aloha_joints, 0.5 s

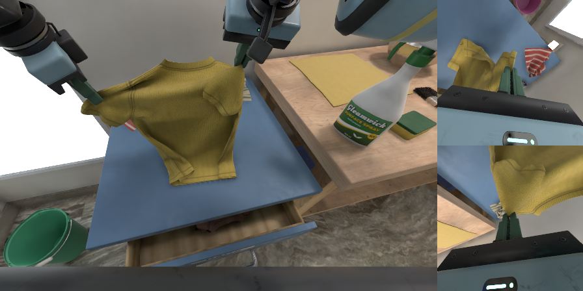R joints 136 25 -81 98 -99 85 -108, 575 -48 394, 48 18 -86, -8 98 16, 3. L joints 133 55 -78 113 93 -97 7, 506 260 353, 27 -4 -96, 75 63 18, 3. Torso joints 354. Base. Head 0 52. Camera 207 0 568, 62 0 -79, 0 -100 0
[2.315, 0.962, -1.362, 1.968, 1.618, -1.694, 0.121, 0.03, 2.378, 0.438, -1.410, 1.711, -1.726, 1.486, -1.884, 0.03, 0.354, 0.000, 0.000, 0.000, 0.000, 0.906]

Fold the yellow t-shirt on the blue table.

[2.369, 0.939, -1.299, 1.973, 1.749, -1.760, 0.164, 0.00, 2.430, 0.501, -1.325, 1.736, -1.526, 1.589, -1.871, 0.05, 0.354, 0.000, 0.000, 0.000, 0.000, 0.906]
